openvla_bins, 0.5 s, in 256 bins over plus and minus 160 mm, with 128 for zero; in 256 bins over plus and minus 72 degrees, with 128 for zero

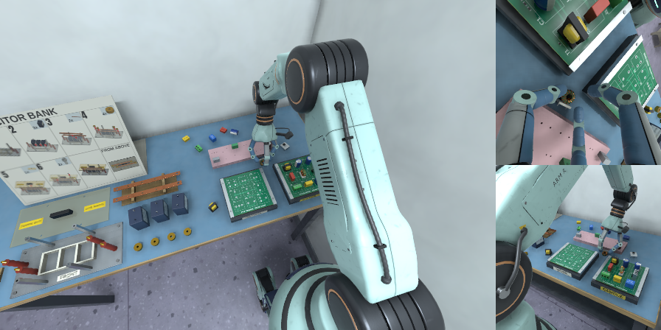R 63 -18 785, 2 87 50, -81 31 -50, 39, tips 0 -29 146, 22 12 145, -24 15 146. Base. Camera 1489, 0 -54 -84

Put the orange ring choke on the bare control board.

131 126 121 164 106 112 76 128 128 128 128 129 128 128 128 128 128 128 128
